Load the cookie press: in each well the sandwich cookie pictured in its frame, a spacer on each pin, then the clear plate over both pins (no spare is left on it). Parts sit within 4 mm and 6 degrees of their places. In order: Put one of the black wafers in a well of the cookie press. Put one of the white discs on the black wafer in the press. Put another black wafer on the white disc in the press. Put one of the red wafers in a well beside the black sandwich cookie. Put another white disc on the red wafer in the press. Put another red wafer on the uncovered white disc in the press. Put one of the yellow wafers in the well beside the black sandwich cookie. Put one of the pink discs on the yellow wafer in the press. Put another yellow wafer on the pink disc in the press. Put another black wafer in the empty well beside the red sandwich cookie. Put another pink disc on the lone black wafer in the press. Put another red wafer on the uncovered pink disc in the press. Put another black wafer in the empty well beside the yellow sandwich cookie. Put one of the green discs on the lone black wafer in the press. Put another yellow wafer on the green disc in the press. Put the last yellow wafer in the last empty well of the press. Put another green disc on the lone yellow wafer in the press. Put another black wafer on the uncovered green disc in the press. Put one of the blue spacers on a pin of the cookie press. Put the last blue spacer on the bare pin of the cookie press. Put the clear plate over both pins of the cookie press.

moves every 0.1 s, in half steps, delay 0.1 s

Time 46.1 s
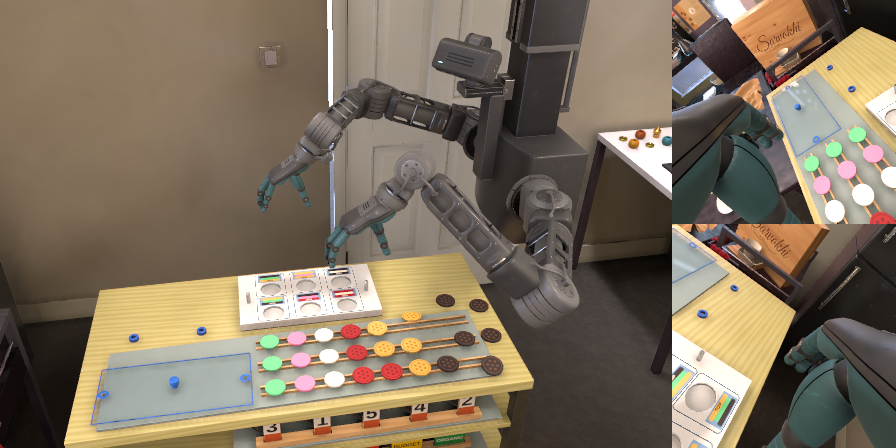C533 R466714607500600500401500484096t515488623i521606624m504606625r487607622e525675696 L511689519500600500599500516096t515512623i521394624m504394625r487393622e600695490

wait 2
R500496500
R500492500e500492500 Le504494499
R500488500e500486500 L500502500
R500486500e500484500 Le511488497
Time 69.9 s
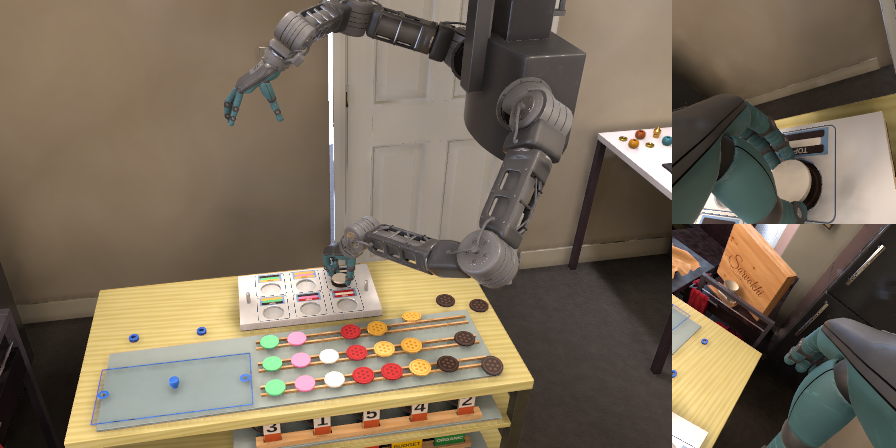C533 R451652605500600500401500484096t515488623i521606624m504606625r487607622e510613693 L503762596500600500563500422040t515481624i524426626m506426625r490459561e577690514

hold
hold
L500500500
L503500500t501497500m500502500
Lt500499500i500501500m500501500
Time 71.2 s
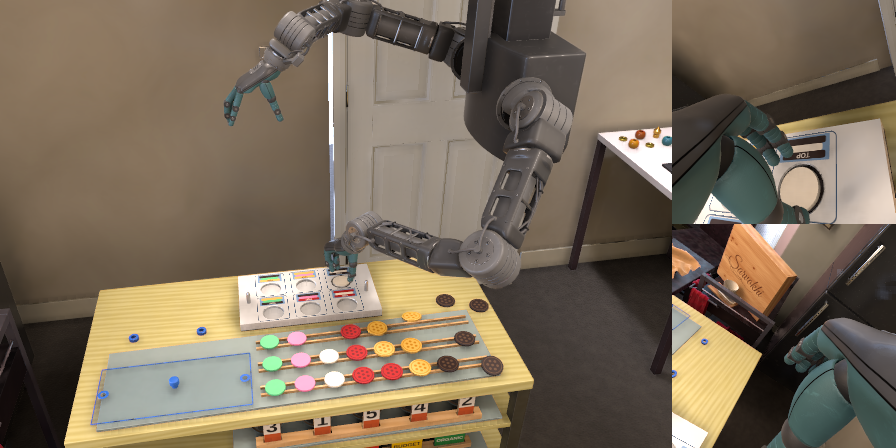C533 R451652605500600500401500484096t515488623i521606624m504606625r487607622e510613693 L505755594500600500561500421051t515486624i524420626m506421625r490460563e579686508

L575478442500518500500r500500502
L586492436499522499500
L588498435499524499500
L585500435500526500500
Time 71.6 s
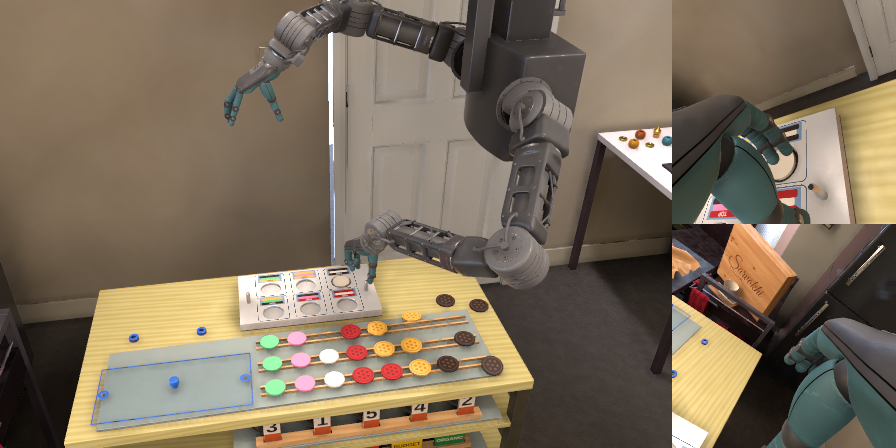C533 R451652605500600500401500484096t515488623i521606624m504606625r487607622e510613693 L522751582500600500550500413054t515488624i524418626m506419625r490460566e592675496

L585500435501526499500
L586500436500526497500
L585500435499528499500
L586502436500528500500
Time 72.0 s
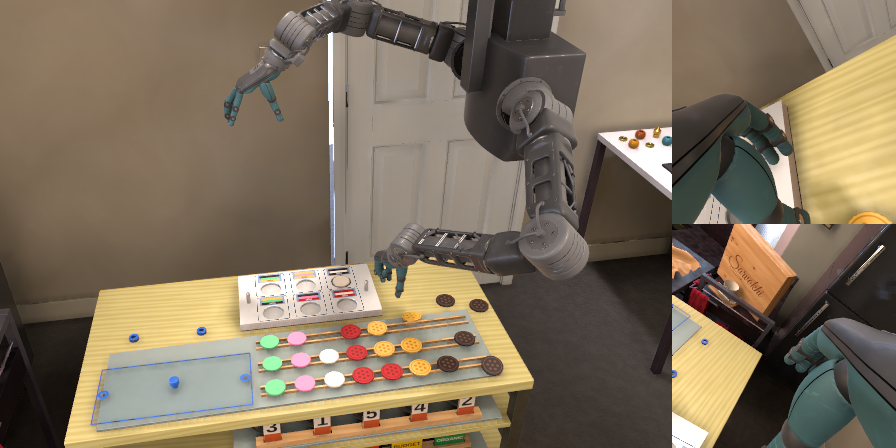C533 R451652605500600500401500484096t515488623i521606624m504606625r487607622e510613693 L537750570500600500535500406054t515488624i524418626m506419625r490460566e601665490

L586502436500528500500
L585502435499528499500
L586500433499528499500
L588502435501526499500
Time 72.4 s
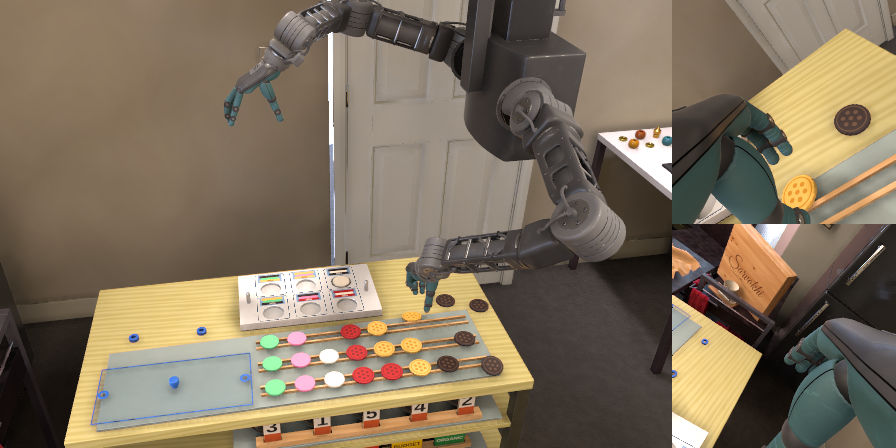C533 R451652605500600500401500484096t515488623i521606624m504606625r487607622e510613693 L558751555500600500513500401054t515488624i524418626m506419625r490460566e614647485

L585508438501526499500
L574520443499524499500
L561530454499520499500
L538538472500514500500
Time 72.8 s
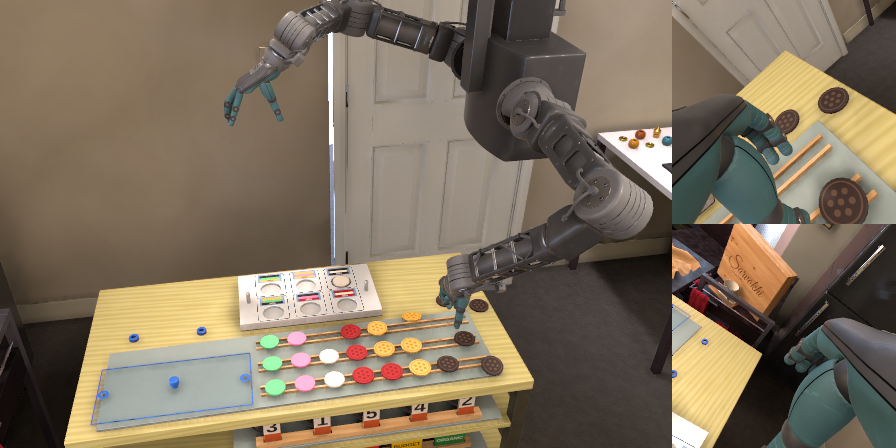C533 R451652605500600500401500484096t515488623i521606624m504606625r487607622e510613693 L574753543500600500495500400054t515488624i524418626m506419625r490460566e619639485

L517536488500510500500
L501522499
L500508500
hold
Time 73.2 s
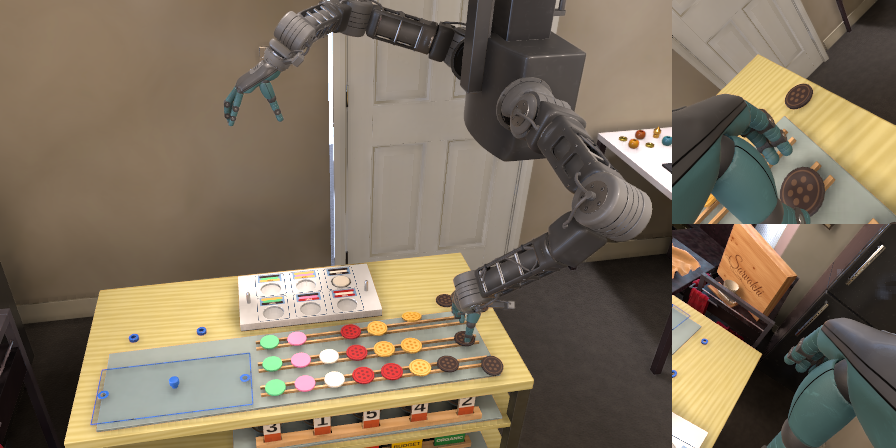C533 R451652605500600500401500484096t515488623i521606624m504606625r487607622e510613693 L578759540500600500490500401054t515488624i524418626m506419625r490460566e618642485

hold
L499500501
hold
hold
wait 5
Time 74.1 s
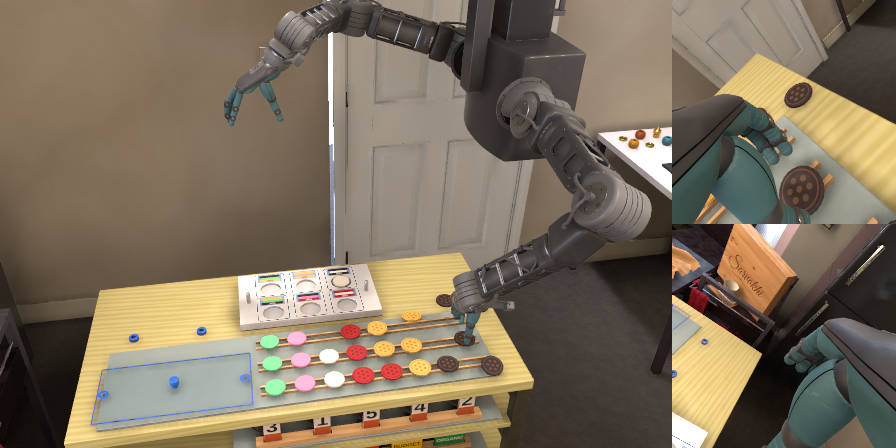C533 R451652605500600500401500484096t515488623i521606624m504606625r487607622e510613693 L578759540500600500490500401054t515488624i524418626m506419625r490460566e618642485

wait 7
L500500497
hold
hold
hold
L500512503500502500500
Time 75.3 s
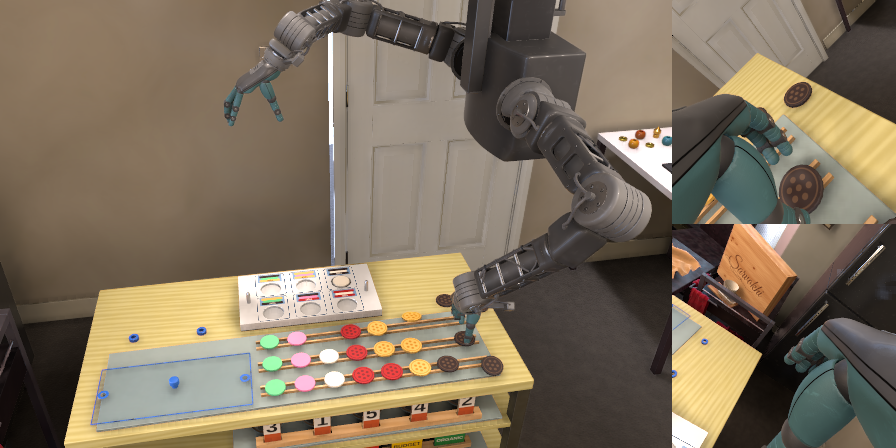C533 R451652605500600500401500484096t515488623i521606624m504606625r487607622e510613693 L578759540500600500490500401054t515488624i524418626m506419625r490460566e618642485

L500524503
L500530503
L500526500t500495500i500505500m500505500
L500516500
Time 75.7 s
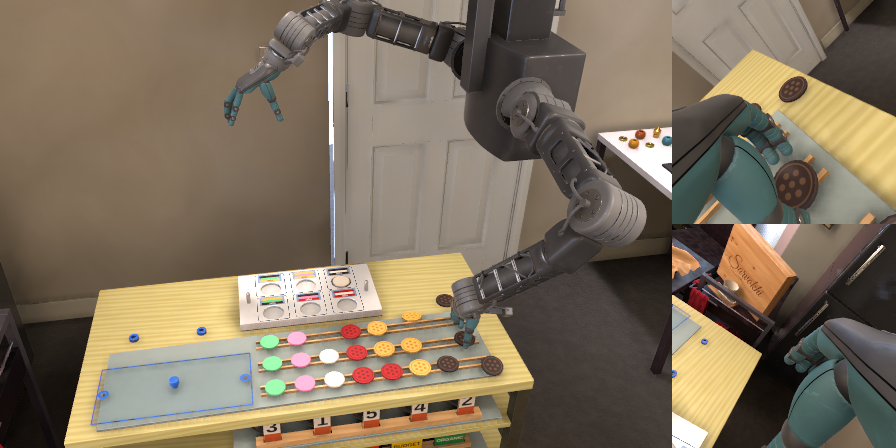C533 R451652605500600500401500484096t515488623i521606624m504606625r487607622e510613693 L578764540500600500489500401053t515487624i524419626m506420625r490460566e617647485

L500506500t500495500i500505500m500505500
Lt500499500i500501500m500501500
L500498500t500496499i499502499m500502499r500500499
L500484500r500500497
L497466503t500495499i500503499m500503499
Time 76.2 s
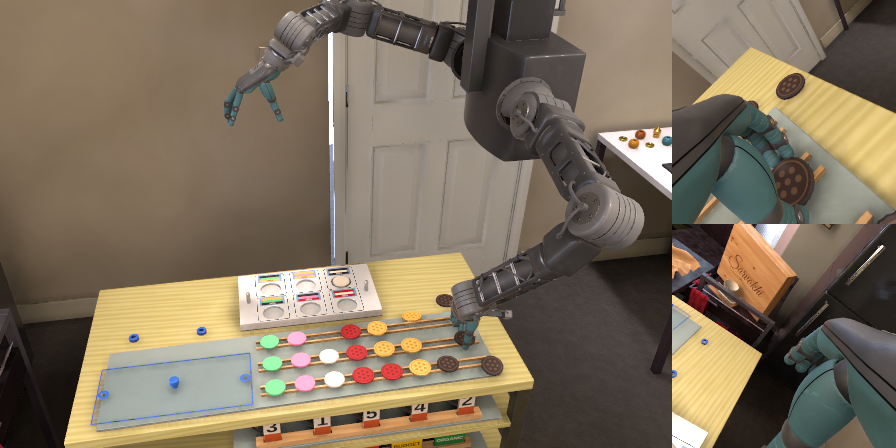C533 R451652605500600500401500484096t515488623i521606624m504606625r487607622e510613693 L578765540500600500489500401046t515484624i524423625m506423625r490460565e617646485

L485446510500496500500t500496500r500500497
L468436522500490500500r500499498
L443446542500484500500r500499498
L422466558500480500500
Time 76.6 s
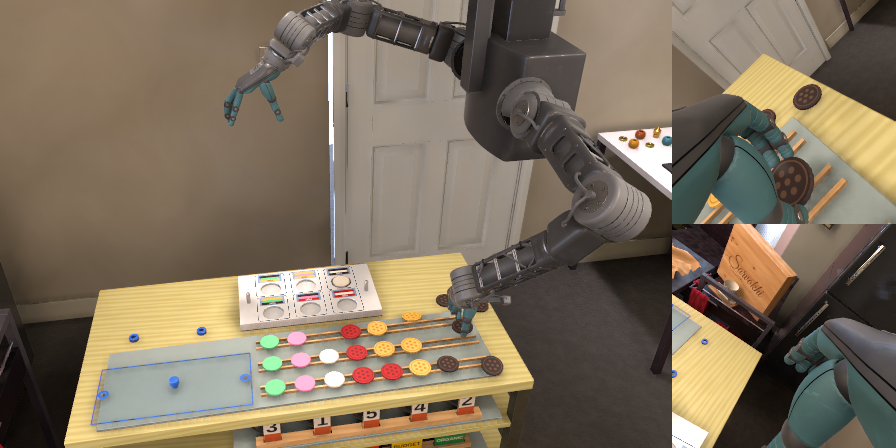C533 R451652605500600500401500484096t515488623i521606624m504606625r487607622e510613693 L573754544500600500494500400046t515484624i524424625m506423625r490459562e618641485

L411484567500478500500
L409494568501476501500
L409500568501474501500
L409500568500474500500
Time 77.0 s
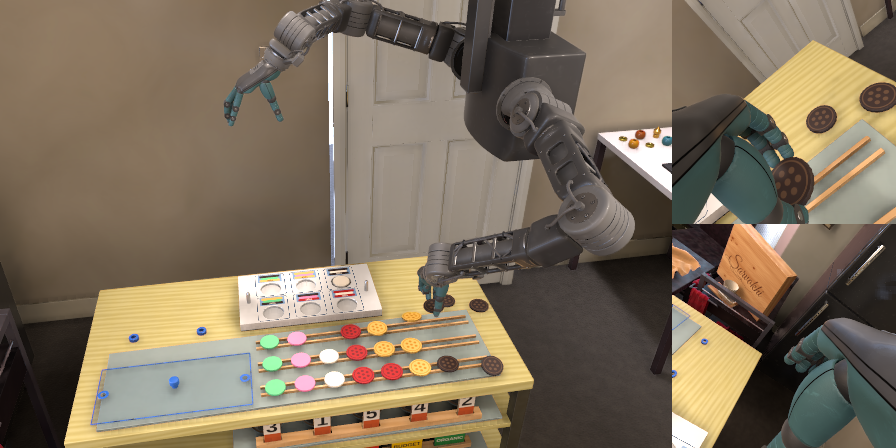C533 R451652605500600500401500484096t515488623i521606624m504606625r487607622e510613693 L555750557500600500510500400046t515484624i524424625m506423625r490459561e610655486

L411500567500472500500
L411500567501472501500
L411500567501472501500
L411498570500472500500e437558537
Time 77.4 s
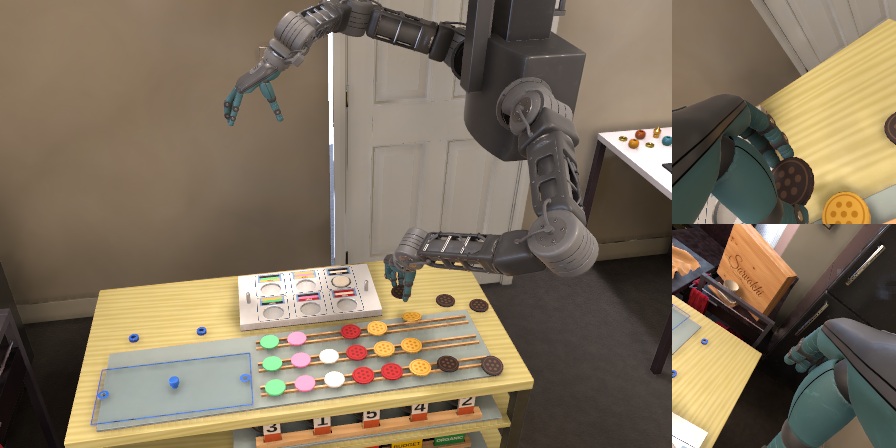C533 R451652605500600500401500484096t515488623i521606624m504606625r487607622e510613693 L536751571500600500529500404046t515484624i524424625m506423625r490459561e598669492

L412498568500472500500e434556542
L411500567500472500500e436556549
L412504565501474501500
L415510565500476503500
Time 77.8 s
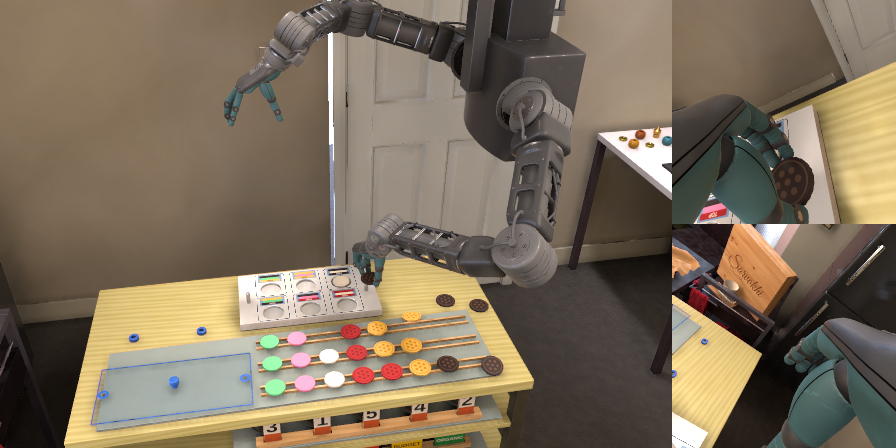C533 R451652605500600500401501484096t515488623i521606624m504606625r487607622e510613693 L517751585501600500547499412046t515484624i524424625m506423625r490459561e584681502

L428530555499478501500
L446548542500480500500
L471552522500486500500
L490544507500492503500
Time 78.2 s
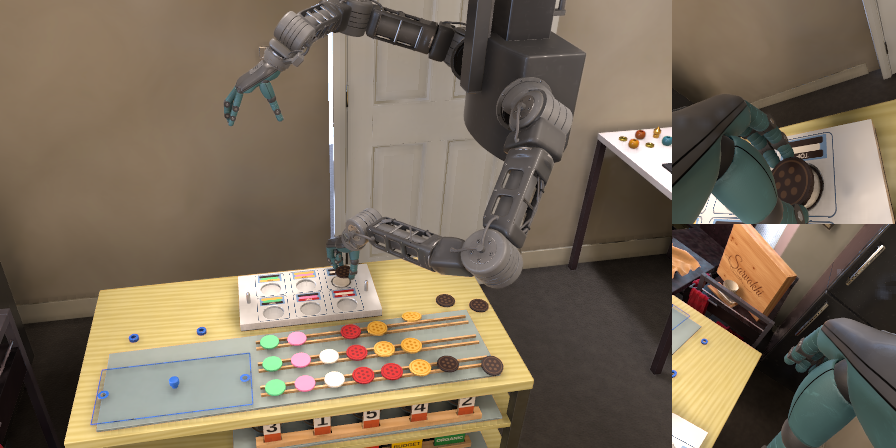C533 R451652605500600500401500484096t515488623i521606624m504606625r487607622e510613693 L503758596501600500560499420046t515484624i524424625m506423625r490459561e577690514

L500526500500496503500
hold
hold
hold
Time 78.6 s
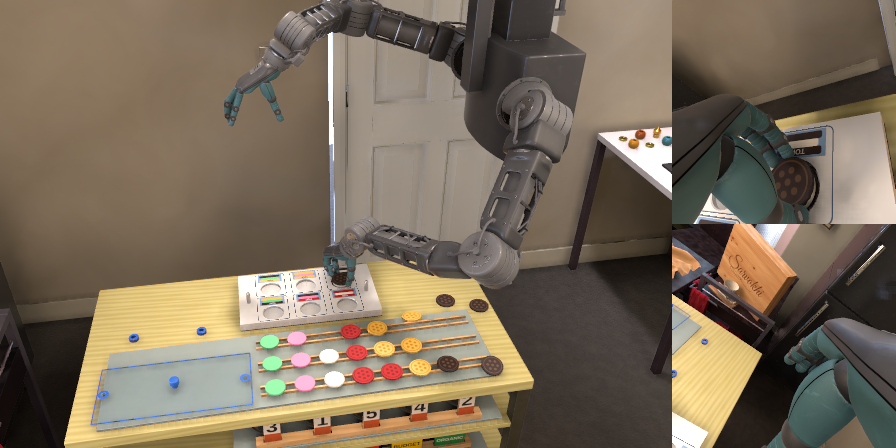C533 R451652605500600500401500484096t515488623i521606624m504606625r487607622e510613693 L503762596500600500562500422046t515484624i524424625m506423625r490459561e577692515

Li500501500m500502500
L501502499t500499500m500501500
Lt500501500i500499500m500499500
L500498500t500503500i500497500m500497500
L499486499t500504500i500496500m500496500
